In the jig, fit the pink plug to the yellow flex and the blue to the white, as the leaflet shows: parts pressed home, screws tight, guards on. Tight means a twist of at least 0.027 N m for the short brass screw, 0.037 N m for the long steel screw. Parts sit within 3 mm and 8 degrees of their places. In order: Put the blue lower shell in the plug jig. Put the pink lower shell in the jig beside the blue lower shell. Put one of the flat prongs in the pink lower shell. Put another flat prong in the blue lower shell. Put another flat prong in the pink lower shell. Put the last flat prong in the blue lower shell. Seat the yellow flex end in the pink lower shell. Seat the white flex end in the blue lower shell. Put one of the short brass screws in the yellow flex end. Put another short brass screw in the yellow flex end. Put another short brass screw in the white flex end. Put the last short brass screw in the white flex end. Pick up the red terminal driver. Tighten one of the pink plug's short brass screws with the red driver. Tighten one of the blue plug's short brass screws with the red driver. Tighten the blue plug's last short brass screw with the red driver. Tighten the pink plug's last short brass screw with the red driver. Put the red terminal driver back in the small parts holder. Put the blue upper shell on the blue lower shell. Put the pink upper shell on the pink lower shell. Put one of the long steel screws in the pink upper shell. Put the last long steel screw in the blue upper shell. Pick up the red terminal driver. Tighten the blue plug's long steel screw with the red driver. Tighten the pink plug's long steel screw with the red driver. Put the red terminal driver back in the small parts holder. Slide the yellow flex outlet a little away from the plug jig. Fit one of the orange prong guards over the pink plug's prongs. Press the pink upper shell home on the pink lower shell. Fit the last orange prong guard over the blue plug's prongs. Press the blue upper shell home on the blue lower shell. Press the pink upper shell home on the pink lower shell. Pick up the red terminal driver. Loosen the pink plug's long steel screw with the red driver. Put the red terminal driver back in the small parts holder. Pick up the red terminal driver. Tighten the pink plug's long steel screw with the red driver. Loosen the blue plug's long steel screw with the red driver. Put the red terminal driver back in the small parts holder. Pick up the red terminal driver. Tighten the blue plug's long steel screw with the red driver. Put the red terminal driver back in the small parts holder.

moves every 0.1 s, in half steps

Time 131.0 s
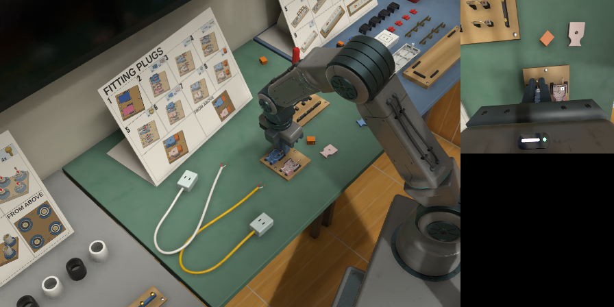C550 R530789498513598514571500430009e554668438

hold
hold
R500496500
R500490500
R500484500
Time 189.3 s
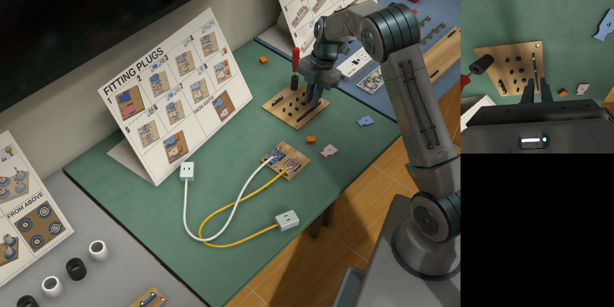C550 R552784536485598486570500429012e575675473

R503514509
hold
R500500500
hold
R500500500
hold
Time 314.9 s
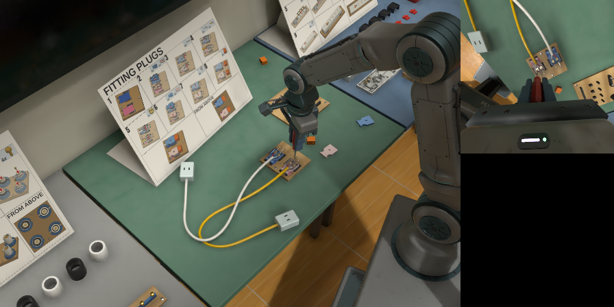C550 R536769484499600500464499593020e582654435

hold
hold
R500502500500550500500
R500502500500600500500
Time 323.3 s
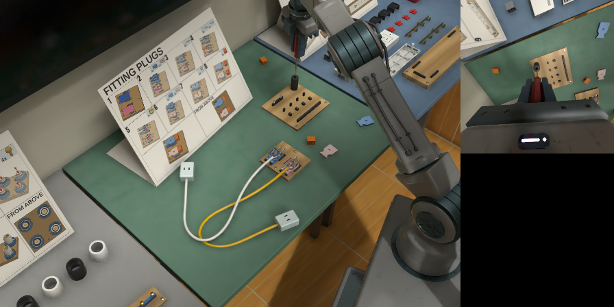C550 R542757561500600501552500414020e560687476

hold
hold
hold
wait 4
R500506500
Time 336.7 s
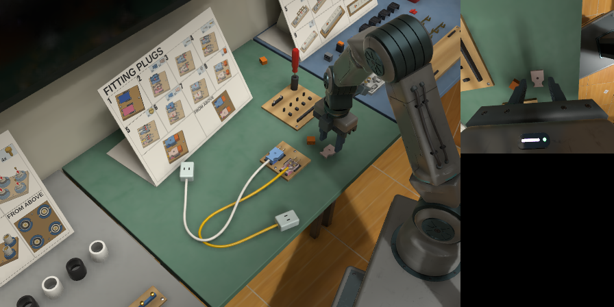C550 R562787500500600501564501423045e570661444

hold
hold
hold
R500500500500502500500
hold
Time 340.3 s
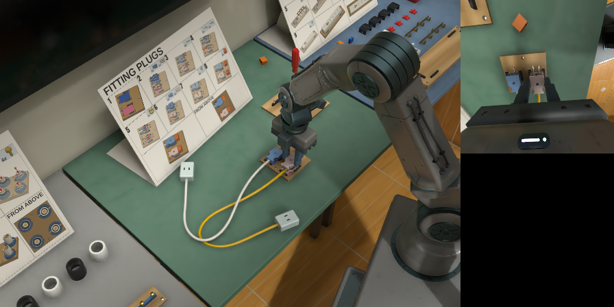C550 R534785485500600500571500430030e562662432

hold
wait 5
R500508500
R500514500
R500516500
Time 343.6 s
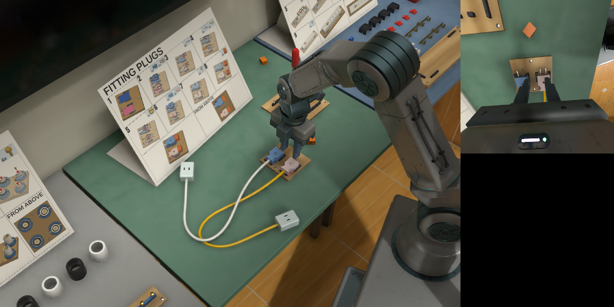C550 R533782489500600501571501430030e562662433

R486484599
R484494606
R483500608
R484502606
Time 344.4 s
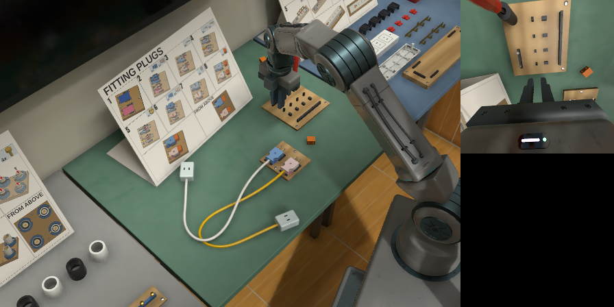C550 R527780535500600501571500430015e552680459

R489518577
R493522548
R497516522
R497508508
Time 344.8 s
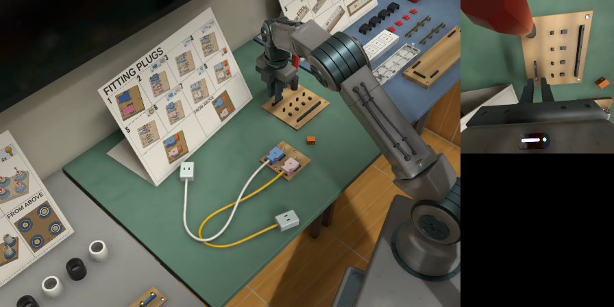C550 R526784544500600501571500430015e550688467

R499502502
hold
hold
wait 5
R500506500
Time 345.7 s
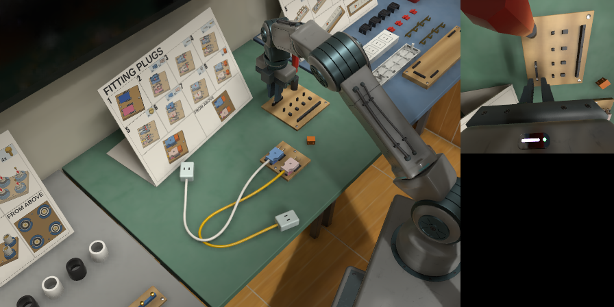C550 R526784544500600501571501430015e550688468

R500514500
R500518500
R500514500
R500510500
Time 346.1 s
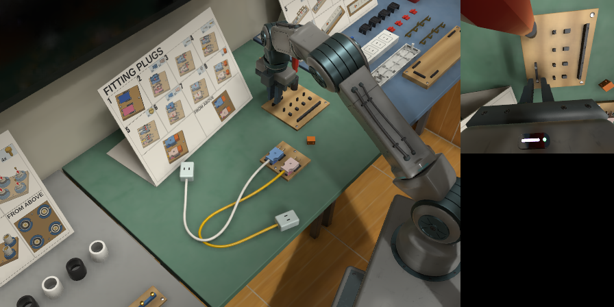C550 R526787544500600501571501430015e550689468

R500506500
hold
hold
R500500500500500500496
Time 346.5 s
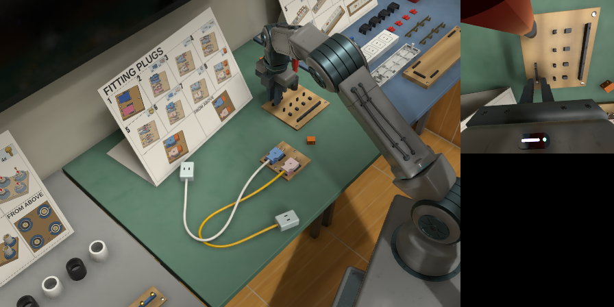C550 R526788544500600501571501430015e550690468

hold
R500500500500500500497
hold
R500500500500500500497
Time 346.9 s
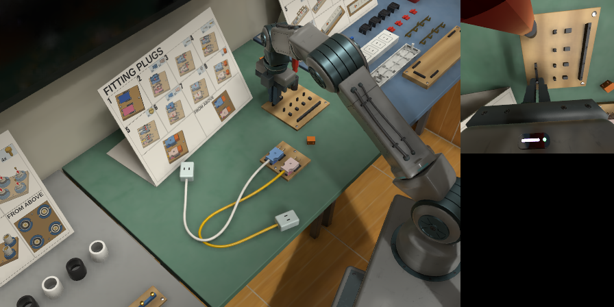C550 R526788544500600501571501430005e550690469

hold
hold
R500500500500500500506
hold
hold
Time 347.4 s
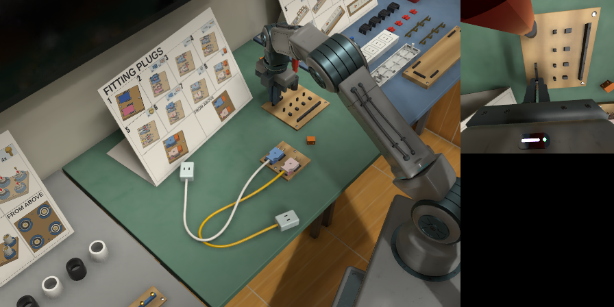C550 R526788544500600501571501430005e550690469

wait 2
R500494500
R500488500
R500480500
R501476496
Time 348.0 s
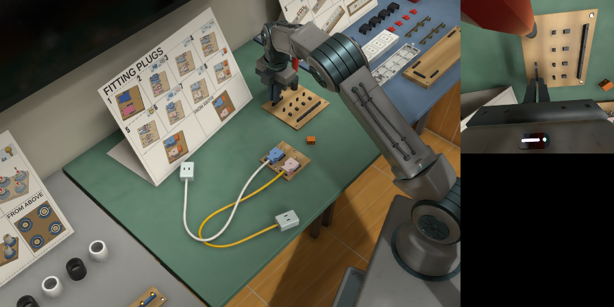C550 R526786544500600501571501430005e550689468

R502474482
R507472460
R510476432e503452446
R513486410
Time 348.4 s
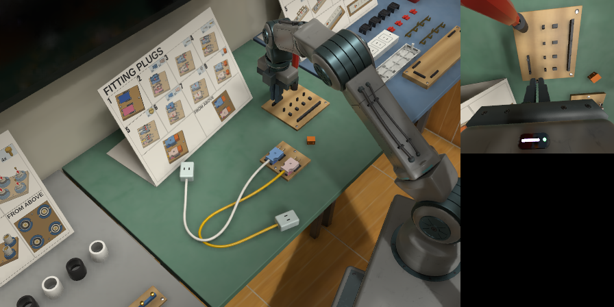C550 R527781536500600501571501430005e551682461

R513494397
R516498394
R516498394
R514500393
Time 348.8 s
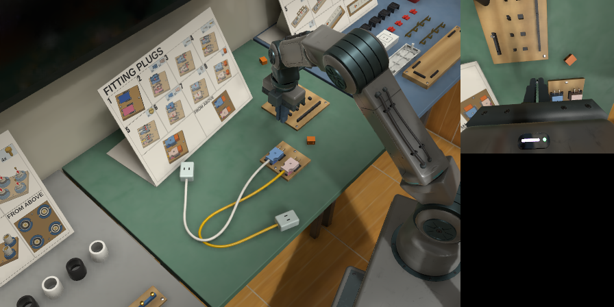C550 R530780515500600502571501430005e555671447

R514500393
R516502394
R514506399
R512512411
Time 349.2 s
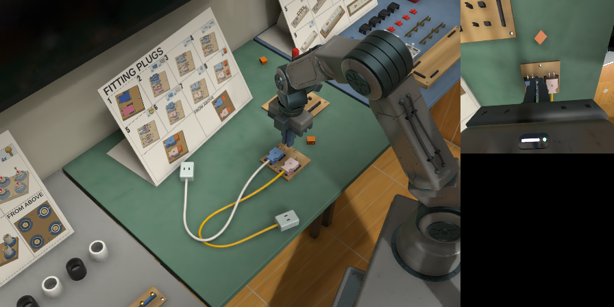C550 R532781493500600502571501430005e561663434

R508518437
R506520464
R502514486
hold
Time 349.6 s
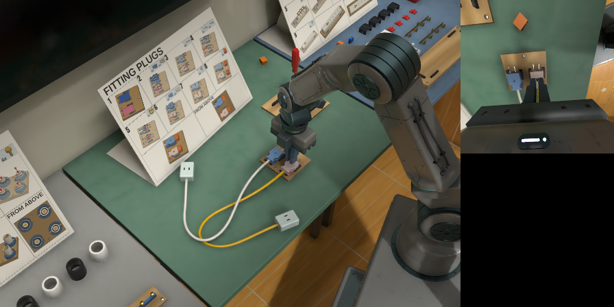C550 R533784484500600501571501430005e562661431

R500500500
hold
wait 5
R500506500
R500510500
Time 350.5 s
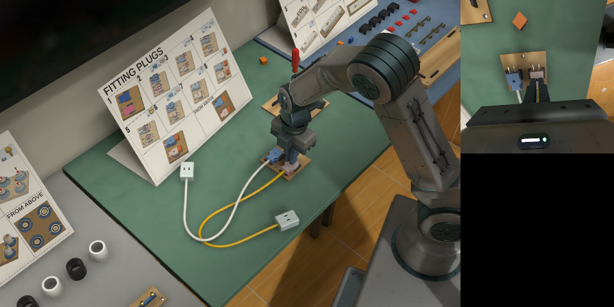C550 R533785484500600501571501430005e562661431

R500512500
R500510500
R500510500
R500510500
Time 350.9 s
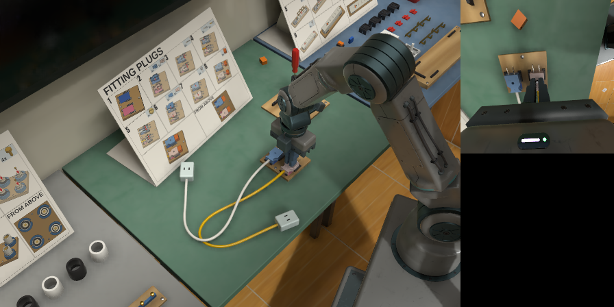C550 R533787484500600501571501430005e560662432

hold
R500502500
hold
hold
R500500500500500500514
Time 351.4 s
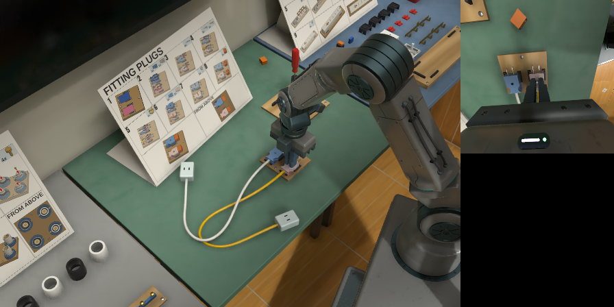C550 R533788484500600501571501430007e560663432

R500500500500500500507
R500500500500500500496
hold
R500498500500500500497
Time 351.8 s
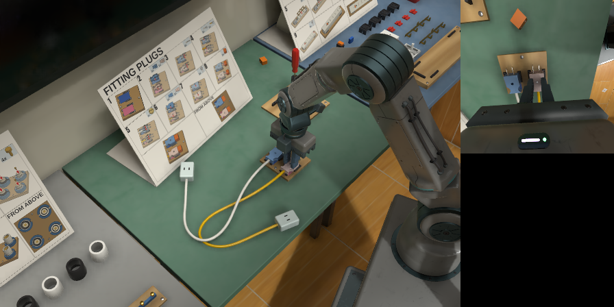C550 R533788484500600501571501430015e560663432

R500496500
R500492500
R500486500
R501478511
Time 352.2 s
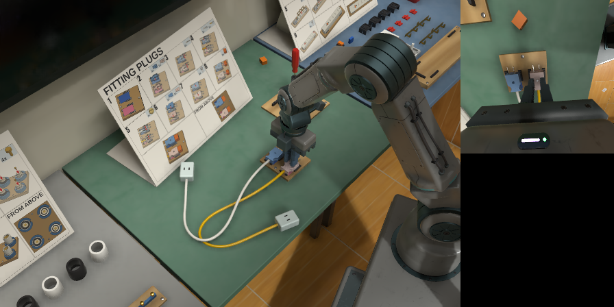C550 R533786484500600501571501430012e561662432

R499470527
R498470558500500500503
R495478587
R496490608
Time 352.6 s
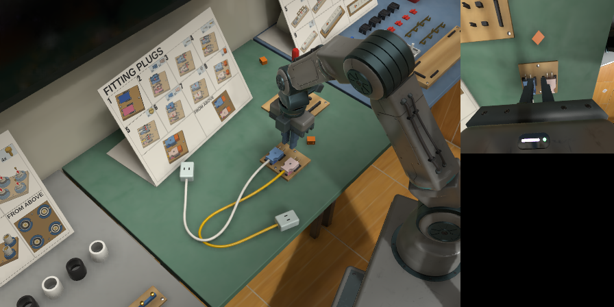C550 R533780498500600501571501430015e561663435

R496498614
R495500616
R493500616
R493500616
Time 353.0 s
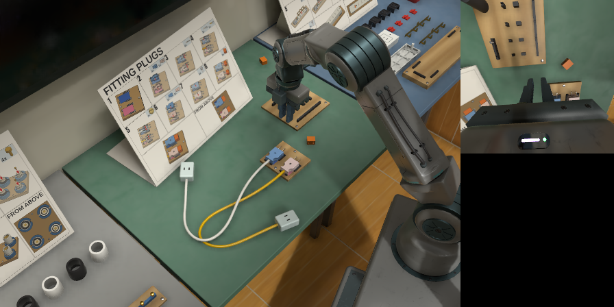C550 R532780519500600501571500430015e555672450

R493502616
R495504612
R496510606
R497516585
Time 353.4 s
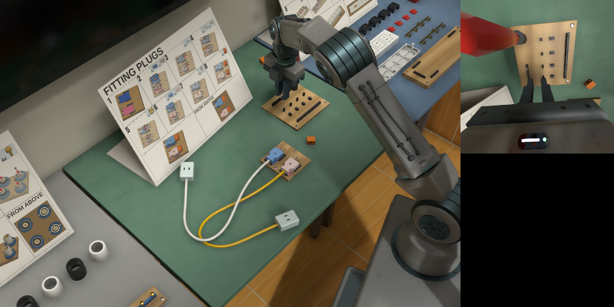C550 R531781544500600501571500430015e552684465

R496522556
R498518527
R499510510
hold
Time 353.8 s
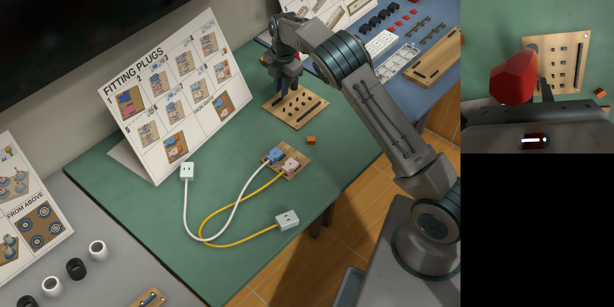C550 R531784549500600501572500430015e552690471

hold
hold
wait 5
R500506500
R500514500
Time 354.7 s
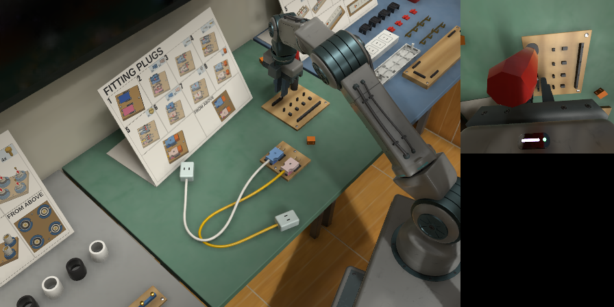C550 R531785549500600501571501430015e552690471

R500518500
R500514500
R500510500
hold
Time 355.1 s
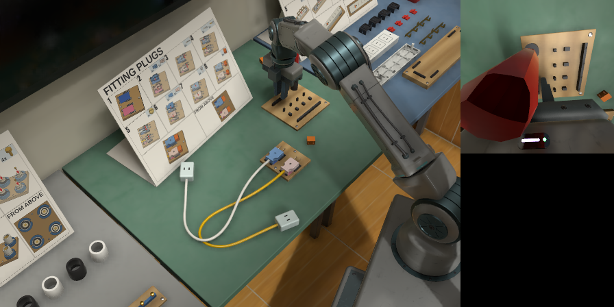C550 R531788550500600501571501430015e551691472

hold
R501500498500500500496
hold
R500500500500500500497
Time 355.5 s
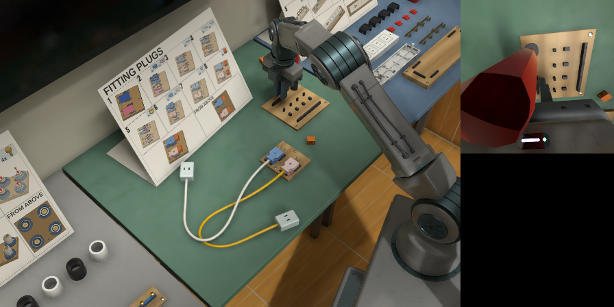C550 R531788549500600501571501430007e551691472

hold
R500502500500500500497
hold
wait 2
R500496500
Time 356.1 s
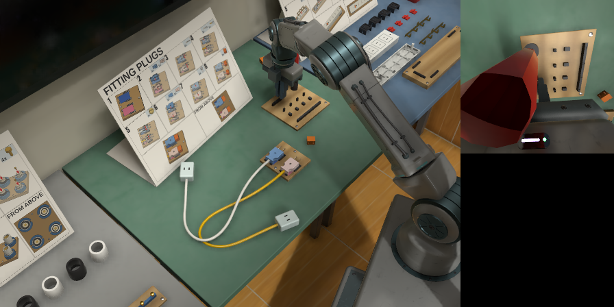C550 R531788549500600501571501430005e551691472

R500490500500500500506
R500482500
R501476498
R499472483
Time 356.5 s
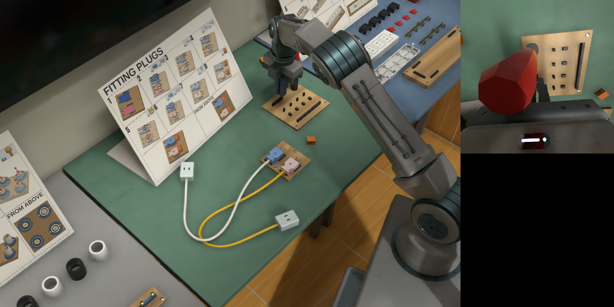C550 R531785549500600501572501430005e552690471

R497470465
R492476436
R490486415498498499500
R488494401
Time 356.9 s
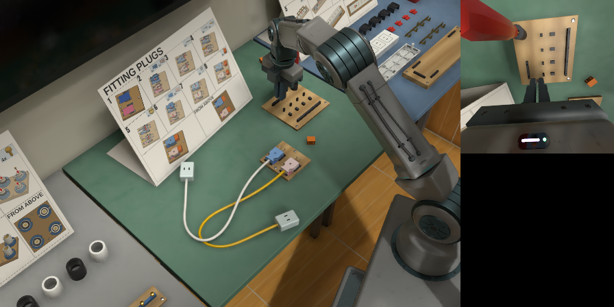C550 R530780538500600501572501430005e552681462

R487496399500498500500
R487498399500498500500
R488500397
R490502398498498499500
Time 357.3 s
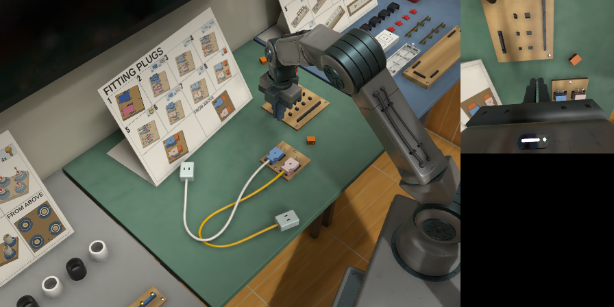C550 R527780517500600501573501431005e554672448

R489502399
R488506408500498500500
R491512419
R494518443
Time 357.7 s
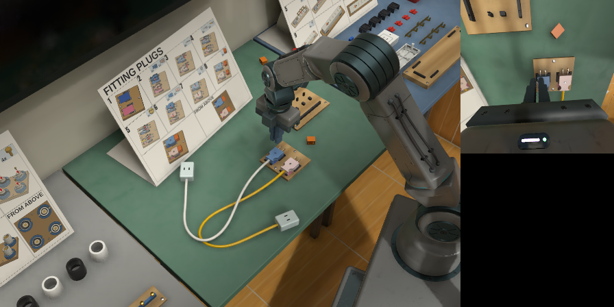C550 R524782498499600501573501432005e556666437

R495518469
R497512489498498499500
hold
hold
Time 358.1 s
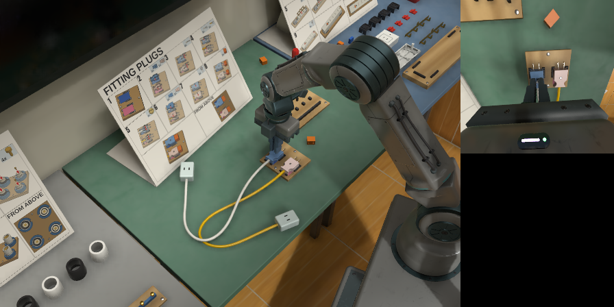C550 R524784494500600501574501433005e555666436

R500500500
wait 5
R500506500
R500512500
R500514500
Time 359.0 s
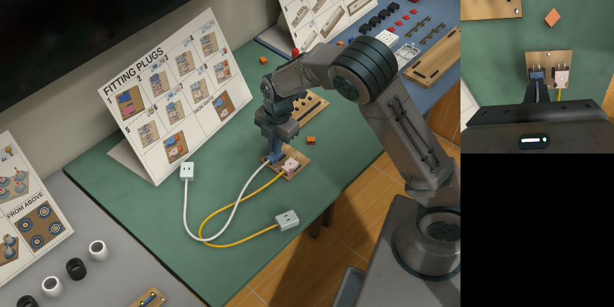C550 R524785494500600501574501433005e555667437

R500512500
R500510500
R500508500
R500506500
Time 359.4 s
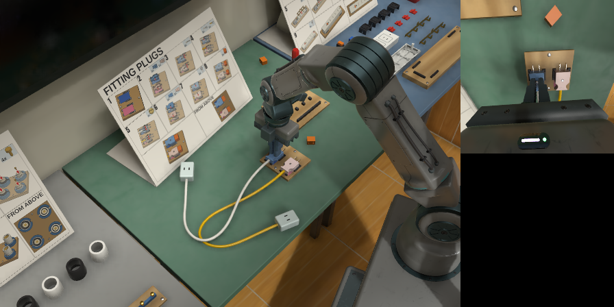C550 R524788494500600501574501433005e554668437

R500502500
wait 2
R500502500500500500515
R500502500500500500507
hold
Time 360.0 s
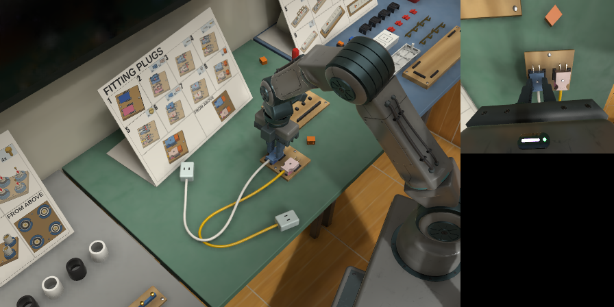C550 R523788494500600501574501433020e554668438

R500502500500500500496
hold
R500502500500500500497
R500500500
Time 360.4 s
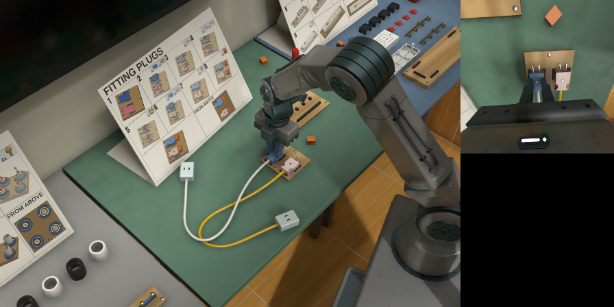C550 R523788494500600501574501433015e554668438

R500496500
R500492500
R500486500
R501472504
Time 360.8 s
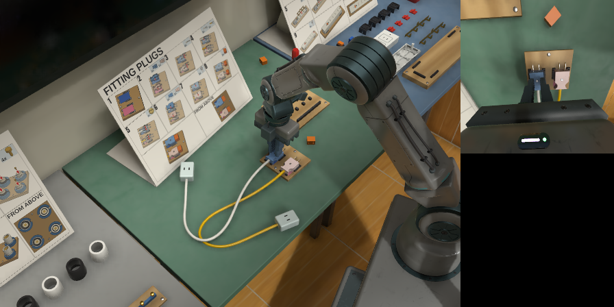C550 R524786494500600501574501433012e554667437

R501454511e514488484
R501438530500500500532e516488490
R499432561
R502438589500498500500
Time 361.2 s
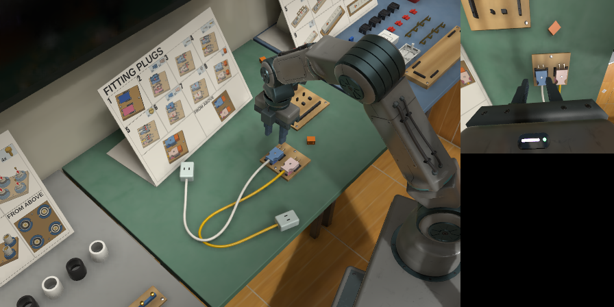C550 R524775500499600501574501433044e557665436

R505452605501496498500
R510460611500496500500
R514462612500496500500
R522460611500496500500
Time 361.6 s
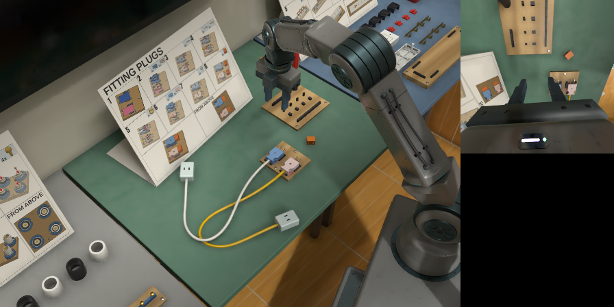C550 R526765522500600501576501435044e556670447

R527460608500496500500
R534462608
R539462606500496500500
R543464599
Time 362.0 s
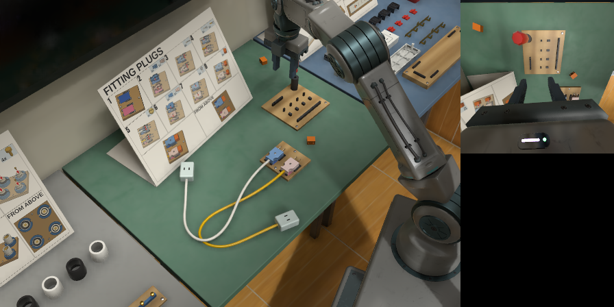C550 R533757544500600500577500437044e558677462

R547466593502496501500
R541474579
R530486556
R515496530
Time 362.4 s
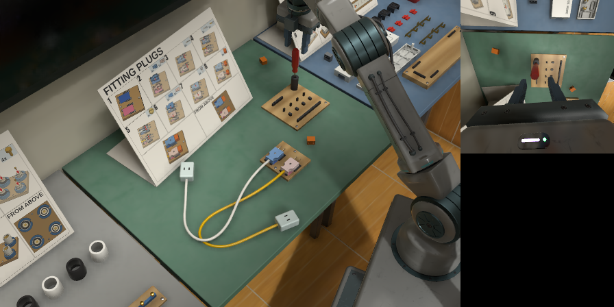C550 R541751560500600501579500438044e562684474

R506500513
hold
hold
hold
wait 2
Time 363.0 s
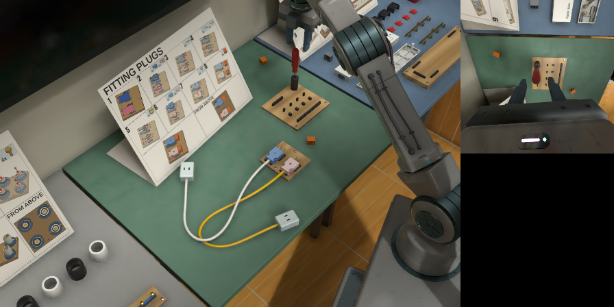C550 R542752561500600501579501438044e562685475

hold
R496512499501498498500
R492526497502498494500
R492546497
R498558499
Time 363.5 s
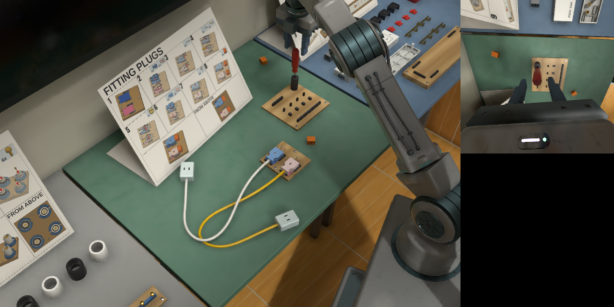C550 R541755561503600502579499439044e560686475

R502564501
R502562501
R500550500
R502534501
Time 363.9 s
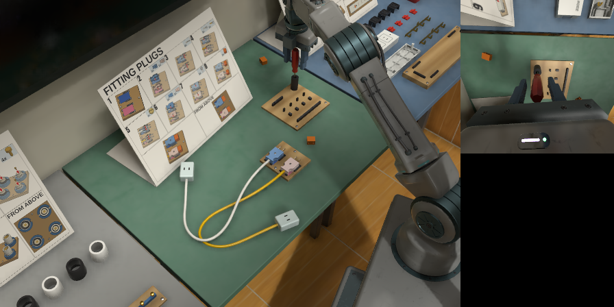C550 R541769561503600502579499439044e559690477

R500516500
hold
R500502500
R500500500501500498494
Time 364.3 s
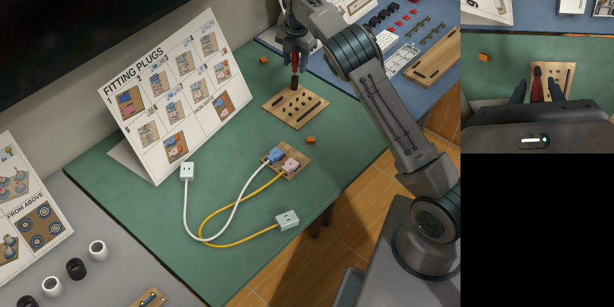C550 R541771561503600502579499439044e558690477

hold
R500500500500500500494
hold
R500500500500500500494
